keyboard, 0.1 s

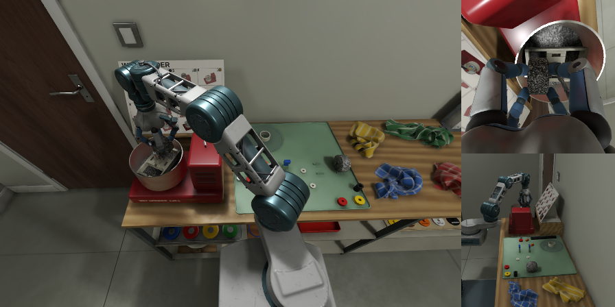R -267 551 495, 0 100 0, -94 0 -35, 53, tips 0 -36 156, 37 0 157, 0 36 156, -36 0 157. Base. Camera 774, 0 79 62, 100 0 0

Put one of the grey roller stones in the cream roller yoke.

> d1 f6 x15
